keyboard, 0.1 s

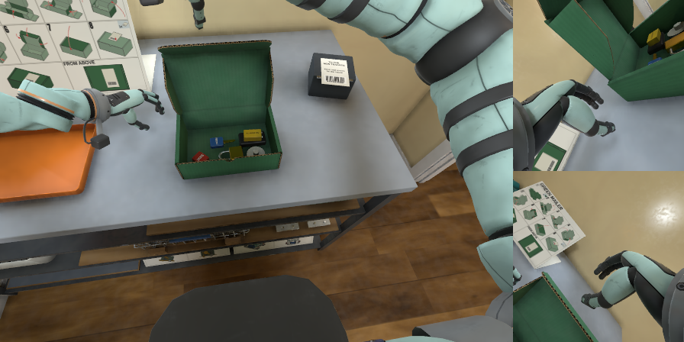R -96 181 405, -15 92 35, -37 -38 85, 41, tips 13 12 104, 18 66 105, 4 66 105. L -244 420 391, 18 95 24, -57 30 -76, 38, tips 13 -14 105, 18 -65 106, 3 -64 105. Base. Head -8 50. Camera 1305, 2 86 50, 100 -3 0

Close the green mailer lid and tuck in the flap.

R> a3 s1 L> f1 w2
